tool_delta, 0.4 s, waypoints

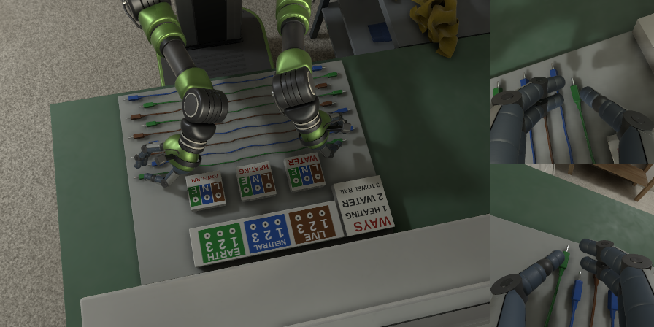R -199 930 256, -79 59 -16, -42 -33 84, 17, tips 0 -17 145, 12 16 147, -12 16 147. L 270 930 346, 66 74 14, -11 27 -96, 17, tips 0 18 146, 12 -16 146, -12 -16 146. Base. Camera 992, 4 96 28, 100 -4 0

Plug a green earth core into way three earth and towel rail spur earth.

R478485524500500500501t500500501i500500500m500500500 L479509527504507499501t500500499i500500500m500500500 B500500500
